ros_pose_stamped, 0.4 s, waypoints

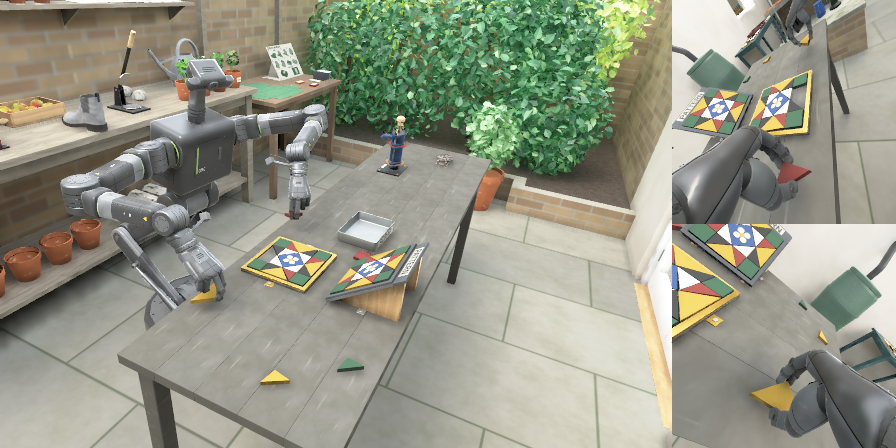R 560 -481 48, 0 0 -100, 100 0 0, 36, tips 15 22 124, 24 69 125, 6 77 125, -10 43 56, -22 42 51. L 498 5 65, -1 1 -100, -62 78 1, 22, tips 15 -26 124, 24 -62 126, 6 -63 125, -10 -43 56, -22 -41 51. Base. Camera 1301 -1179 823, -41 77 -48, 86 50 7
right_pose: {position: {x: 0.5599, y: -0.4812, z: 0.0476}, orientation: {x: 0.707, y: 0.707, z: -0.002, w: 0.000}}
right_gripper: {position: 0.0362}
right_thumb: {thumb_x: 0.0153, thumb_y: 0.0221, thumb_z: 0.1244}
right_index: {index_x: 0.0242, index_y: 0.0693, index_z: 0.1255}
right_middle: {middle_x: 0.0058, middle_y: 0.0774, middle_z: 0.1252}
right_ring: {ring_x: -0.0099, ring_y: 0.0430, ring_z: 0.0558}
right_little: {little_x: -0.0217, little_y: 0.0416, little_z: 0.0508}
left_pose: {position: {x: 0.4984, y: 0.0050, z: 0.0652}, orientation: {x: 0.329, y: -0.944, z: -0.004, w: 0.003}}
left_gripper: {position: 0.0217}
left_thumb: {thumb_x: 0.0153, thumb_y: -0.0262, thumb_z: 0.1244}
left_index: {index_x: 0.0240, index_y: -0.0624, index_z: 0.1259}
left_middle: {middle_x: 0.0061, middle_y: -0.0634, middle_z: 0.1250}
left_ring: {ring_x: -0.0099, ring_y: -0.0429, ring_z: 0.0558}
left_little: {little_x: -0.0216, little_y: -0.0414, little_z: 0.0511}
base: {forward: 0.0000, left: 0.0000, turn_left: 0.000}

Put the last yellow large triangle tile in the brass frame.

right_pose: {position: {x: 0.5601, y: -0.4812, z: 0.0482}, orientation: {x: 0.707, y: 0.707, z: -0.002, w: 0.000}}
right_gripper: {position: 0.0214}
right_thumb: {thumb_x: 0.0162, thumb_y: 0.0368, thumb_z: 0.1213}
right_index: {index_x: 0.0230, index_y: 0.0619, index_z: 0.1243}
right_middle: {middle_x: 0.0059, middle_y: 0.0702, middle_z: 0.1234}
right_ring: {ring_x: -0.0100, ring_y: 0.0432, ring_z: 0.0556}
right_little: {little_x: -0.0213, little_y: 0.0416, little_z: 0.0507}
left_pose: {position: {x: 0.5349, y: -0.1431, z: 0.0658}, orientation: {x: 0.397, y: -0.918, z: 0.011, w: -0.006}}
left_gripper: {position: 0.0067}
left_thumb: {thumb_x: 0.0171, thumb_y: -0.0411, thumb_z: 0.1204}
left_index: {index_x: 0.0220, index_y: -0.0538, index_z: 0.1229}
left_middle: {middle_x: 0.0064, middle_y: -0.0571, middle_z: 0.1222}
left_ring: {ring_x: -0.0100, ring_y: -0.0431, ring_z: 0.0554}
left_little: {little_x: -0.0212, little_y: -0.0414, little_z: 0.0512}
base: {forward: 0.0000, left: -0.0001, turn_left: 0.000}
